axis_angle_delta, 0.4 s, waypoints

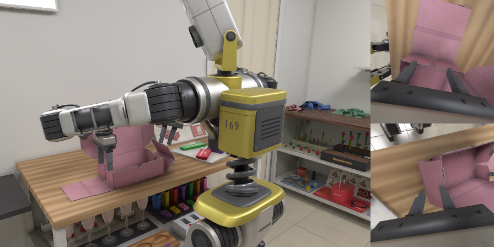R 446 -98 125, 3 34 -94, 8 94 34, 36. L 469 182 84, 0 0 -100, 100 -8 0, 75. Base. Camera -508 647 505, 72 -65 -24, -67 -74 1

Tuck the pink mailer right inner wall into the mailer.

right position: 0.4 3.3 -1.4; gripper: 6.8
left position: -0.2 0.0 -0.9; rotation: 0.00 -0.45 0.89 0.2; gripper: 7.6
base: 0.0 0.0 0.0
